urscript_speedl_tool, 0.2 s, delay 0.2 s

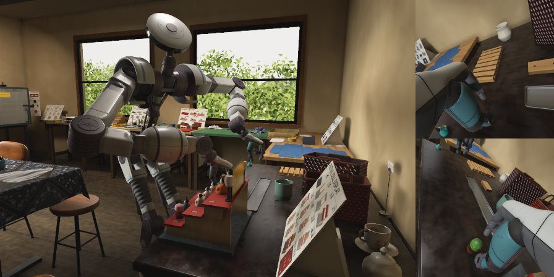R 74 414 1213, 6 100 3, 88 -7 47, 29, tips 21 24 153, 22 92 155, 9 54 93. L 313 382 1679, 6 100 0, -97 6 -25, 19, tips 22 -30 153, 23 -85 155, 9 -54 93. Base. Camera 496, 0 15 99, 100 -1 0

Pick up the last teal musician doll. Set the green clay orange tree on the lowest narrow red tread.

speedl(in_tool([0.000, 0.000, 0.000, 0.00, 0.00, 0.00]), a=5) # right
rq_move(192) # right
set_thumb([0.000, 0.000, 0.000]) # right
set_index([0.000, 0.000, 0.000]) # right
set_middle([0.000, 0.000, 0.000]) # right
speedl(in_tool([-0.227, -0.076, 0.031, -0.01, -0.04, -0.51]), a=5) # left
rq_move(214) # left
set_thumb([0.000, 0.000, 0.000]) # left
set_index([0.000, 0.000, 0.000]) # left
set_middle([0.000, 0.000, 0.000]) # left
set_base([0.000, 0.000, 0.00])
